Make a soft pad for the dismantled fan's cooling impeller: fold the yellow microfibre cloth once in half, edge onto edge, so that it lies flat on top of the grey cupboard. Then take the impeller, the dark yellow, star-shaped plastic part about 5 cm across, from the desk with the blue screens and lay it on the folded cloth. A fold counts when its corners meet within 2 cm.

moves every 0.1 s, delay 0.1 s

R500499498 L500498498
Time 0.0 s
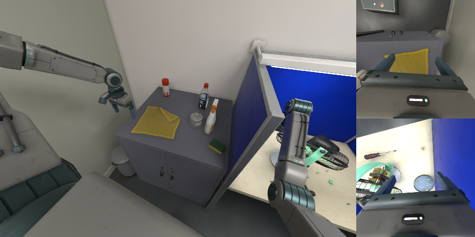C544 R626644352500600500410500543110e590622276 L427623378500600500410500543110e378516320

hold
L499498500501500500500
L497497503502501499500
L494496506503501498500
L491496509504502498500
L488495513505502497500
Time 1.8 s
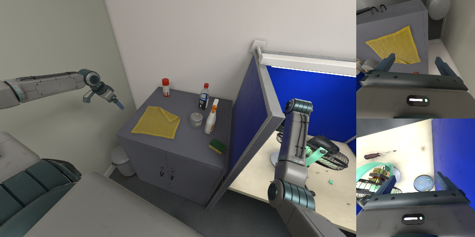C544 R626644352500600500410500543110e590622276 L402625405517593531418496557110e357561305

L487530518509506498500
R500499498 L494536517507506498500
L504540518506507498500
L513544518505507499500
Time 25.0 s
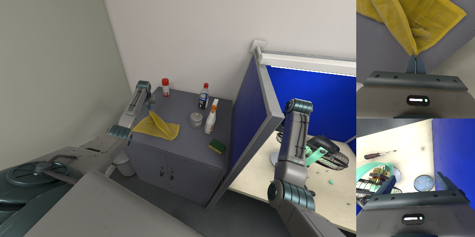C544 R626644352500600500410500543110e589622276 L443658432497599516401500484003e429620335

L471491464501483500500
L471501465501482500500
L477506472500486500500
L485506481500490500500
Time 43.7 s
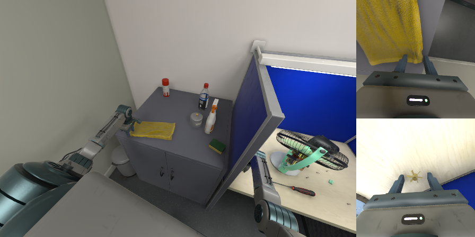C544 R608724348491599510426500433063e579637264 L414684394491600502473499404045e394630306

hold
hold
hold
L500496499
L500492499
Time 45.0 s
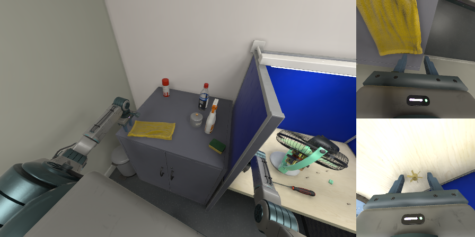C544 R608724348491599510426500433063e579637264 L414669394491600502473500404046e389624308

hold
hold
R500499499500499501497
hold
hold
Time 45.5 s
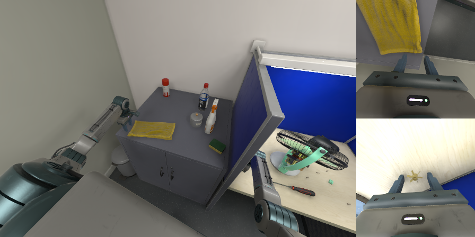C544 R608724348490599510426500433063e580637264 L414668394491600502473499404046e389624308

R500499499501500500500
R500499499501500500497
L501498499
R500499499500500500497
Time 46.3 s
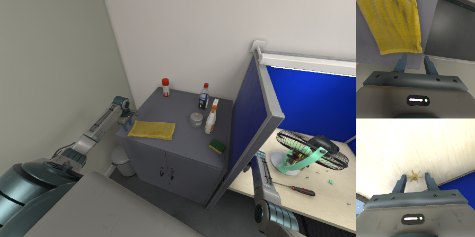C544 R608724348491599510426500433047e580637264 L414668394491600502473499404046e389624308

hold
R500499498500500500497
hold
R500499498500500500497
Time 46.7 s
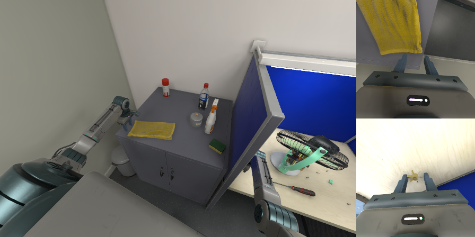C544 R608724348491599510426500433044e579637264 L414668394491600502473499404046e389624308

hold
R500499499500500500497
hold
R501499499500500500497
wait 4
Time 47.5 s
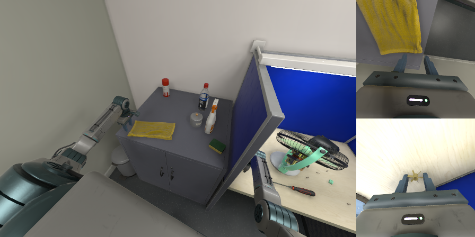C544 R608724348491599510426500433040e579637264 L414668394491600502473499404046e389624308

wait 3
R500493498 L506499496501502499514
R500486498 L514500492502505498500
R500474498 L529502485504509497500
R500468497501501500500 L542502478506513495500
R501471492505504500500 L553503474507516493500
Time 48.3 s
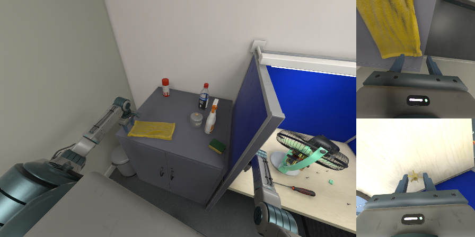C544 R608717347491599510426500433040e578640260 L422669390495600506464504407060e389627304

R502478486509508500500 L559502471508517491500
R502486478513512501500 L564502471508516489500
R501488473514514502500 L565500470508515487500
R500489466515516503500 L566499469506513486500
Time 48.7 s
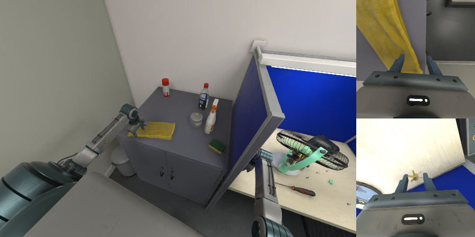C544 R608711341493597524418508443040e574649246 L444671381509598516448518417060e393634296

R500488460514517504500 L566498468505512486500
R496489454513517505500 L566498467504510485500
R493490451511516507500 L565497467504509484500
R483496448509515509500 L564497465503508483500
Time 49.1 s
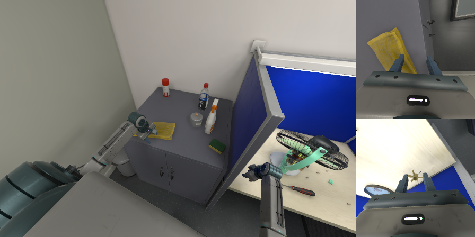C544 R608707329494592539409511460040e571657223 L464671371527595519442531424060e402643288

R475501448506513510500 L563498464502507483500
R465507454504512513500 L562500462500505482500
R458510464503511516500 L561503460498504483500
R450514473502511518500 L559505459497502483500
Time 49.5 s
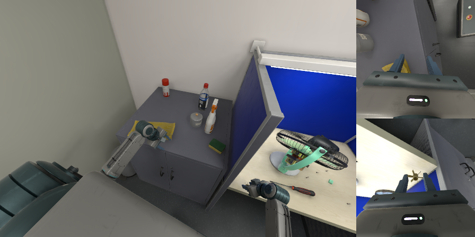C544 R596709311488587547402498478040e564659203 L489671357549585517445546430060e415652277

R445517480500510519500 L558508458495501483500
R444517487499509519500 L555513457493499483500
R445515493499509519500 L552518455491499484500
R449513499499510519500 L547525455489498486500
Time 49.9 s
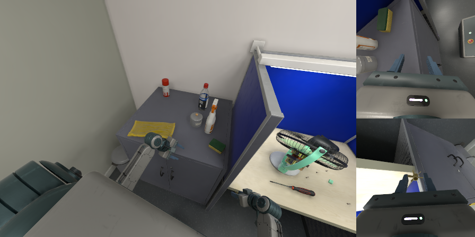C544 R579714306476584549403479488040e552659197 L507674344564576512454550427060e431658260

R452512502498510519500 L542532456488497488500
R453510506498510519500 L536540458487496491500
R452511508497509519500 L531547461487496494500
R452511509497509520500 L524552463487497497500
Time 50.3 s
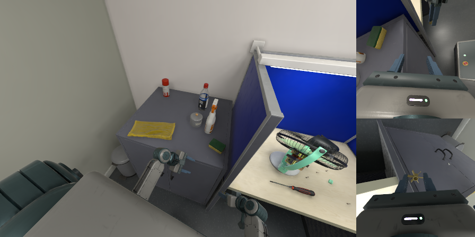C544 R560719308462577552411454502040e543658199 L523689327574567503465543417060e444659244

R453511509496509519500 L518555466487498499500
R455510509496508518500 L513555468488499500500
R459509509496507516500 L511551472490499501500
R468506507497506512500 L508539478492499501500
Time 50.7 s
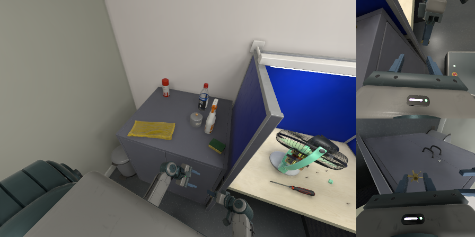C544 R545723311452570552423437513040e536658203 L529706317575566496467532411060e450658238

R478504504497504508500 L505526485495499502500
R488501501498502505500 L502513491
hold
L500500499500500500500
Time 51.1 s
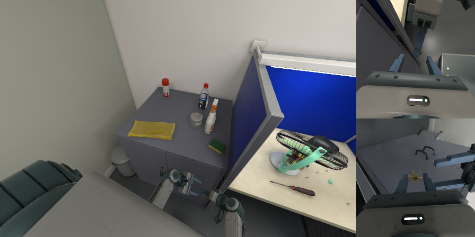C544 R538725312447567552431430518040e533657205 L531716312574567493467526409060e452657237

hold
hold
hold
hold
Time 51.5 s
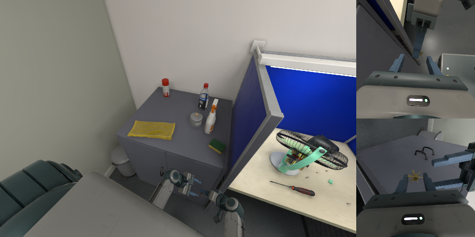C544 R538725312447566552431430518040e534657205 L530716312574567492467526409060e452657238

L499499499
hold
L499500500
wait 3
L504502498
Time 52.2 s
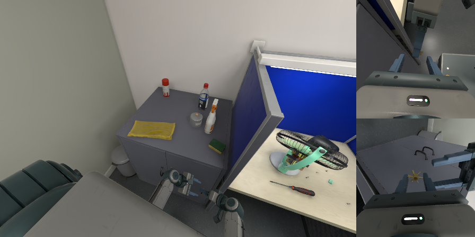C544 R538725312447567552431430518040e534657205 L530716312574567492467526409060e452657238

L508505497
L514510496
L518513497499500500500
L518515497
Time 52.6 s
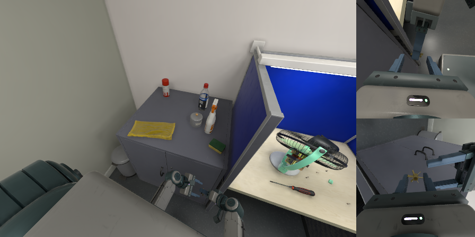C544 R538725312447567552431430518040e534657205 L535719312574567492467526409060e456657238

L516513498
L513511497
L510508498
L506505498
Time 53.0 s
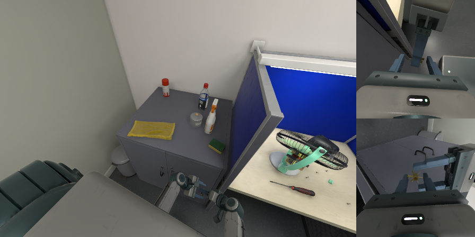C544 R538725312447567552431430518040e533657205 L540724311574567492467525409060e460657240

hold
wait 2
L500499499500500500497
hold
hold
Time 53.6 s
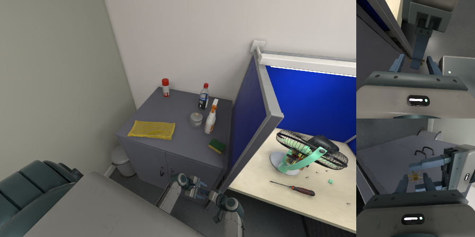C544 R538725312447566552431430518040e533657205 L540725311574567492467525409057e460657240

hold
L500499500501500500497
hold
L499499499500500500497
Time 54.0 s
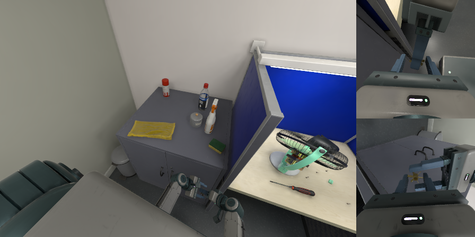C544 R538725312447566552431430518040e533657205 L541725311574567492467525409051e461657240

L499499499
L499499499500500500497
hold
L500499500500500500497
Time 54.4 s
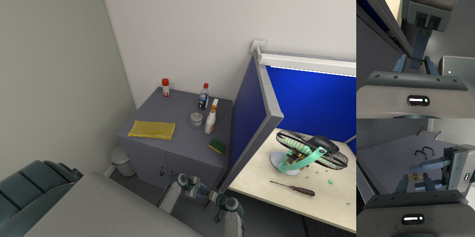C544 R538725312447566552431430518040e533657205 L540725311574567492467525409048e460657240

hold
R500499499500500500497 L500498500500500500497
hold
R500499500501500500497 L500499499500500500497
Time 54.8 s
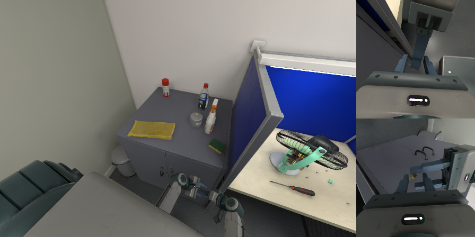C544 R538725312447566552431430518038e534657205 L540725311574567492467525409039e460657240

hold
R499499499500500500497 L500499499500500500497
hold
R499499499500500500497 L500499499500500500497
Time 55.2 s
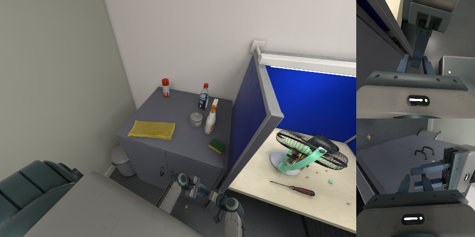C544 R538725312447566553431430518032e533657205 L541725311574567492467525409036e460657240

L499499499
R500499500500500500497 L499499499500500500497
hold
R500499500500500499497 L500499499501500500497
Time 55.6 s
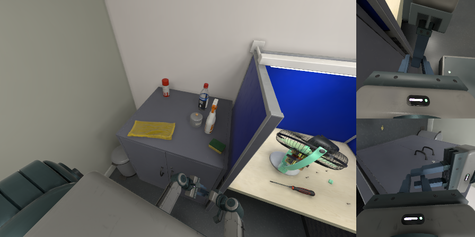C544 R538725312447566553431430518022e534657205 L540725311574567492467525409027e460657240

R500499499
R499499499500500500497 L500499499500500500497
R500499499
R500499500500500500497 L499499500500500500497
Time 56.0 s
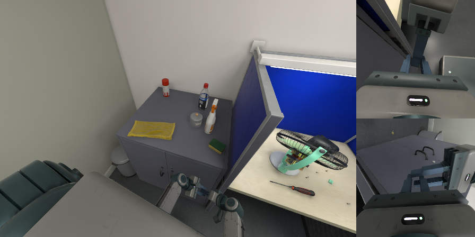C544 R538725312447567553431430518020e533657205 L540725311574567492467525409025e461657240

R500499500
L499499500500500500497
hold
hold
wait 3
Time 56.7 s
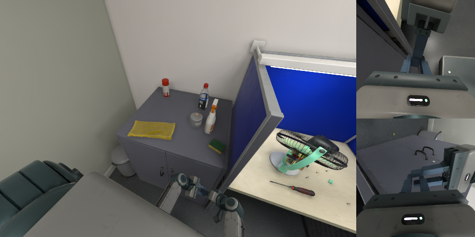C544 R538725312447567553430430518019e533657205 L540725311574567492467525409023e460657240

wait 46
R500499499500500500523 L500498500501500500539
hold
hold
hold
hold
hold
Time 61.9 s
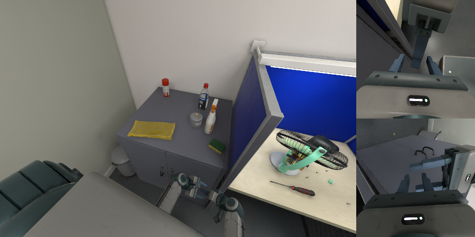C544 R538725312447567552430430518042e534657205 L540725311574567492467525409062e460657240

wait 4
R501497498 L498498499
R504493495 L493494499
R509487490 L486488500
R515479483 L478479501
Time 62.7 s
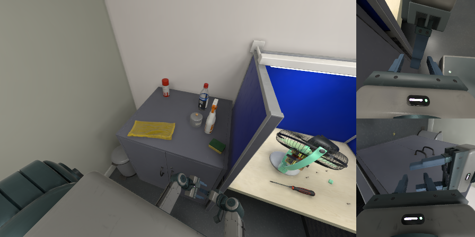C544 R539723311447567552430430518042e534657203 L538723311573567492467525409062e459657239

R519472478 L471475503
R520467475 L467479504502501502500
R518464474 L466488506505503504500
R516460473 L465501508510506507500
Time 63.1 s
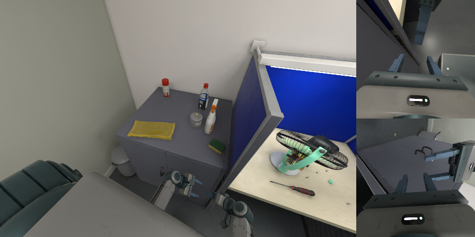C544 R546712303447567552430431518042e537657195 L528716313572569493465527410062e450657238

R514458472 L465512510514508509500
R511457472 L465517510516509510500
R509460475 L465517511516510511500
R506469480 L463517510516511511500
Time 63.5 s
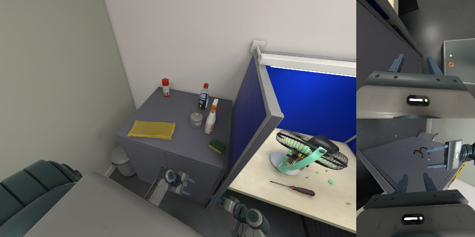C544 R551698294447567553430431518042e540656184 L515721316563578499452537420062e443657238

R504480487 L462517511515511511500
R501489493 L464516511515511511500
L466514511515511512500
L467512511514512512500
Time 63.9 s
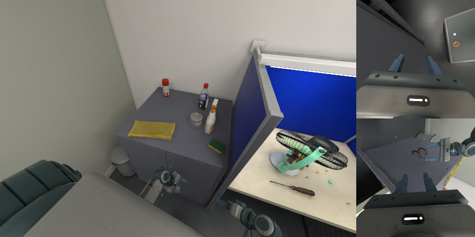C544 R552692290447567552430431518042e542655180 L503727320552585506437543436062e436657239

L465511511514513512500
L462512511513513512500
L461512510512513512500
L463510510512513512500
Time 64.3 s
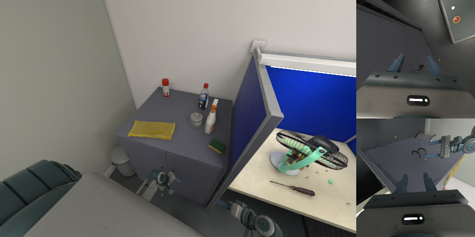C544 R552693290447567552430430518042e541655180 L491731324542590512423542452062e430656240

L466508510512514512500
L468507510512514513500
L467507511511514513500
L463507510510514513500
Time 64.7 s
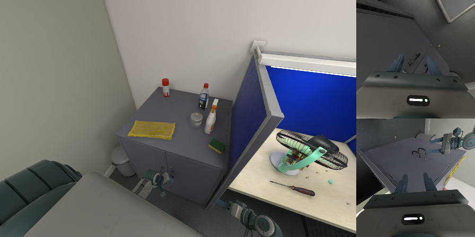C544 R552693290447567552430430518042e542655180 L478735328530594520409534474062e425655240

L461506510509514513500
L463505510509514513500
L468504510509515513500
L472503510509515513500
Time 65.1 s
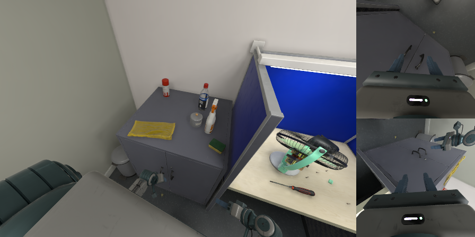C544 R552693290447567552430430518042e542655180 L466737332520595525403523492062e419654241

L473502509508515513500
L472502508507514513500
L472502507506512511500
L477501505504509509500
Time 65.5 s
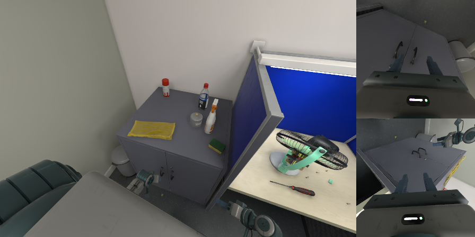C544 R552693290447567552430430518042e542655180 L456738335510594531401507512062e414653242

L484500504503506505500
hold
L497499500
L500499499500500501500
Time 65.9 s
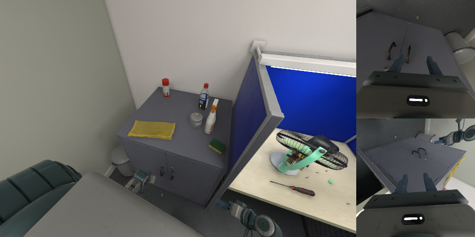C544 R552693290447567552430430518042e542655180 L451739337507594534402501519062e412652243

hold
hold
hold
R500500500
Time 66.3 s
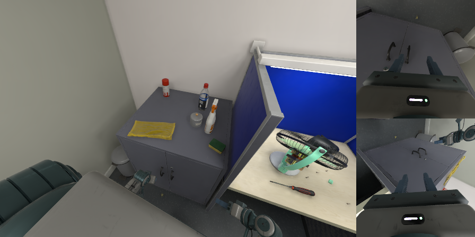C544 R552693290447567552430430518042e542655180 L451739336506594533402500519062e413652243

R500502500 L500501499
R500505499e500506500 L500505499e499506500
R500509499e500511499 L500509499e499510500
R500513499e500515499 L500513500e499515500
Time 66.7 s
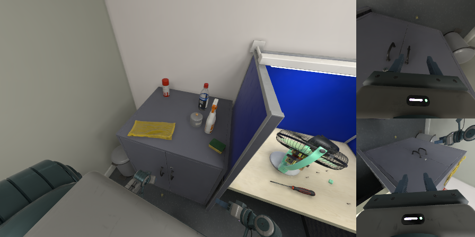C544 R552693290447567552430430518042e542655180 L451739336506594533402500519062e413652243

R500516499e500518500 L500516500e499518500
R500520499e500522500 L500520500e499521500
R500524499e500524500 L500524499e500524500
R500527499e500525500 L500527499e501525500
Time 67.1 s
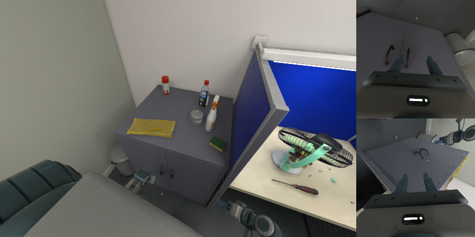C544 R552693290447567552430430518042e542655180 L451739337506594533402500519062e413652243

R500529499e500525500 L500529499e502526501
R501528499e500525500 L500528499e501526501
R501527500e500525500 L500526500e501525500
R500525500e500525500 L500524500e500525500
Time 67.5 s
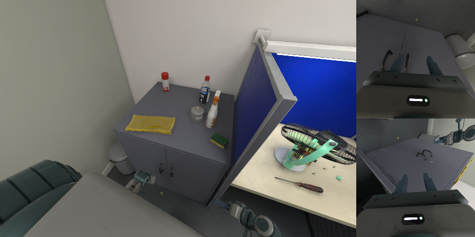C544 R552695290447567553430430518042e542654180 L451741336506594533402500519062e413651243

R500524499e500525500 L500523500e500525500
R500524499e500525500 L500524499e500525500
R500523499e500525500 L500523499e499525500
R500524499e500525500 L500523499e499525500
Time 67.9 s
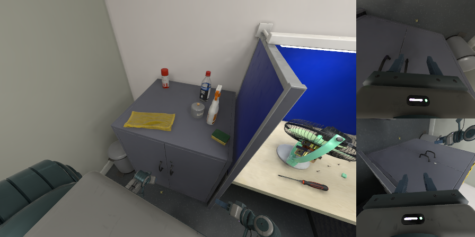C544 R552695290447567552430430518042e542655180 L451741336506594533402500519062e413653243

R500523499e500525500 L500522499e499525500
R500524499e500525500 L500524500e500525500
R500523499e500525500 L500524500e500525500
R500523499e500525500 L500524500e500525500
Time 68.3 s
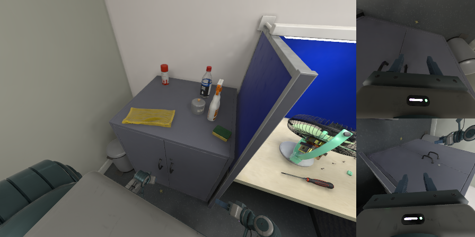C544 R552694290447567552430430518042e542655180 L451741337506594533402500519062e413652243

R500525500e500525500 L501524499e500525500
R500525500e500525500 L500524499e500525500
R500524500e500525500 L500524499e500525500
R500523499e500525500 L500523500e499525500
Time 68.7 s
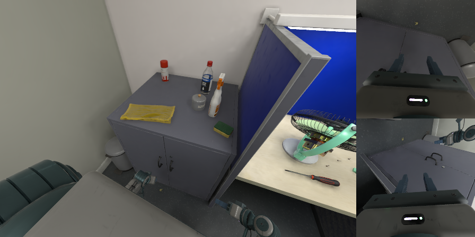C544 R552695290447567552430430518042e542655180 L451741336506594533402500519062e413653243

R500523499e500525499 L500523500e499525500
R500523499e500525499 L500523500e499525500
R500525499e500525500 L500525499e500525500
R500525499e500525500 L500524499e500525500
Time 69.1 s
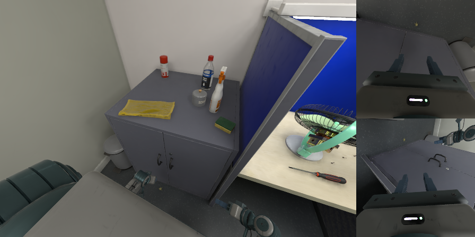C544 R552694290447567552430430518042e542655180 L451741337506594533402500519062e413652243

R500524499e500525500 L500524499e500525500
R500523500e500525500 L500522500e499525500
R501524500e500525500 L500524500e500525500
R500524500e500525500 L500524500e500525500
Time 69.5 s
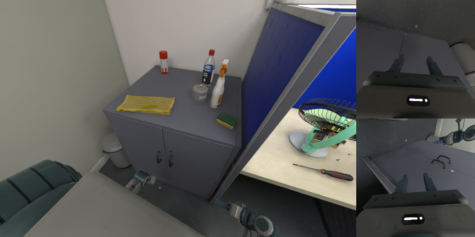C544 R552694290447567552430430518042e542655180 L451741337506594533402500519062e413652243

R500525499e500525500 L500525499e500525500
R500525499e500525500 L501524499e500525500
R500523499e500525500 L500523499e499525499
R500524499e500525500 L500524500e500525500
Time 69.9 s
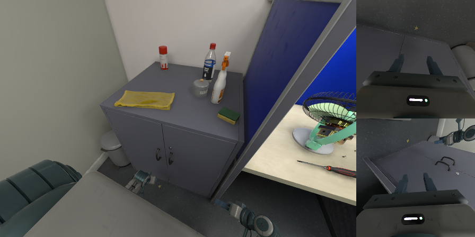C544 R552694290447567552430430518042e542655180 L451741336506594533402500519062e413652243

R500524500e500525500 L500524500e500525500
R500524500e500525500 L500524500e500525500
R500524500e500525500 L500523500e499525500
R500524499e500525500 L500523500e499525500
